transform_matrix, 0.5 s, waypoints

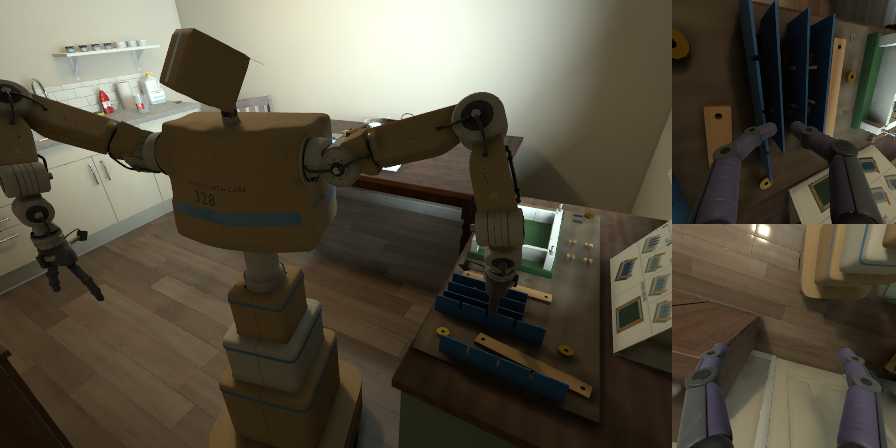R 296 -367 148, 0 0 -100, 0 100 0, 126, tips 0 -74 146, 0 74 147. L 25 652 101, -43 11 -89, -86 23 45, 14, tips 0 15 146, 0 -16 146. Base. Camera 769 512 713, -82 -29 -49, -30 95 -6
right matrix: -1.000 0.000 -0.002 0.296 0.000 1.000 0.000 -0.367 0.002 0.000 -1.000 0.148; gripper: 0.126; thumb: 0.000 -0.074 0.146; index: 0.000 0.074 0.147
left matrix: -0.257 -0.864 -0.433 0.025 -0.966 0.230 0.115 0.652 0.001 0.448 -0.894 0.101; gripper: 0.014; thumb: 0.000 0.015 0.146; index: 0.000 -0.016 0.146
base: 0.000 0.000 0.000

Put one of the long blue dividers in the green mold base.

right matrix: -1.000 0.000 0.000 0.296 0.000 1.000 0.000 -0.367 0.000 0.000 -1.000 0.148
left matrix: -0.252 -0.829 -0.499 0.040 -0.968 0.217 0.127 0.649 0.003 0.515 -0.857 0.100; gripper: 0.013; thumb: 0.000 0.016 0.146; index: 0.000 -0.014 0.146
